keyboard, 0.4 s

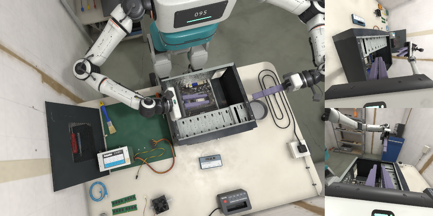R 174 786 219, 92 32 21, 23 -2 -97, 18. L 405 806 238, -83 52 -22, -50 -86 -13, 2. Base. Camera 1802, -1 97 22, 100 1 0

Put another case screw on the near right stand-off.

R> d32 r23 w3 i3 q1 l9 L> a39 r16 w8 k4 j16 x2
